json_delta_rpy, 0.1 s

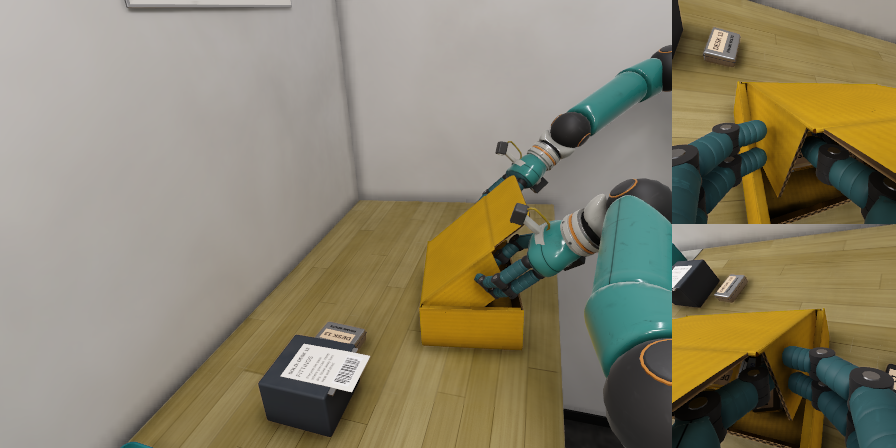R 551 -175 149, 63 50 -59, 43 -86 -27, 0, tips 0 -8 146, 12 6 144, -12 10 147. L 501 58 145, 76 -23 -61, -7 -96 28, 24, tips 0 21 146, 12 -21 146, -12 -20 147. Base. Camera 403 706 522, 46 -80 -39, -89 -44 -13

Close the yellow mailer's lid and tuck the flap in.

{"left": {"position": {"x": -7.2, "y": -1.6, "z": 0.0}, "rotation": {"roll": -1.4, "pitch": 1.6, "yaw": -1.5}}}
